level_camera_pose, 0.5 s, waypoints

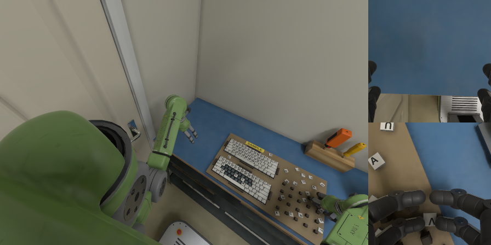R 645 761 138, 30 93 20, 55 0 -84, 3, tips 18 -11 129, 18 8 129, -18 14 131, -18 -14 131. L -6 646 486, 12 98 17, 81 0 -58, 126, tips 18 74 147, 18 -74 147, -18 -74 147, -18 74 147. Base. Camera 780, 0 75 66, 100 0 0
R661690284530593520555500416003t500500500i500500500m500500500r500500500 L499662371512598517581500442126t500500500i500500500m500500500r500500500 B500500500

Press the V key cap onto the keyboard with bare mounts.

R661686285530593520555500416002t500499500i500501500m500495498r500505498
